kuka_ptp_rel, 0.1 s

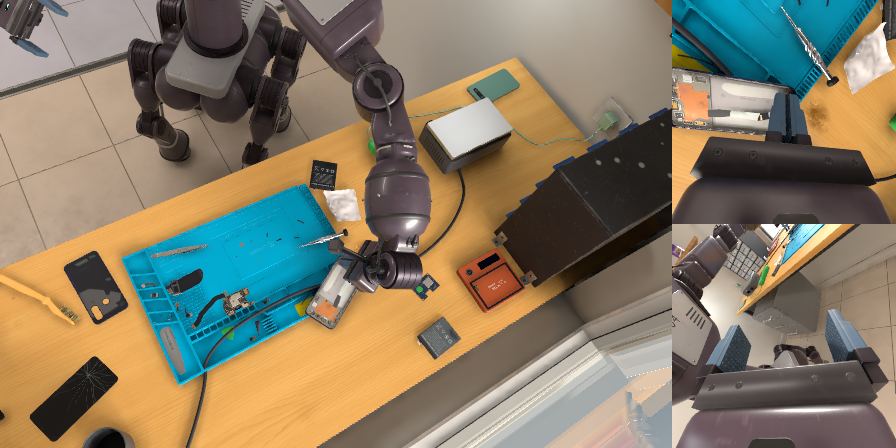R joints -4 51 17 144 -59 46 -30, 428 -224 138, 27 95 -15, 72 -30 -62, 94. L joints 91 75 -77 39 -52 97 -122, 727 568 51, -26 -48 -84, -95 27 14, 3. Torso joints 96. Camera 1156 505 1077, -45 1 -89, -25 96 13

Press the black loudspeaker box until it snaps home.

R: PTP_REL {A1 0.05, A2 0.06, A3 -0.05, A4 0.06, A5 -0.08, A6 -0.09, A7 0.09}
L: PTP_REL {A1 -0.45, A2 0.65, A3 0.28, A4 1.31, A5 0.06, A6 -1.31, A7 -0.19}
L: GRIP(6.5)
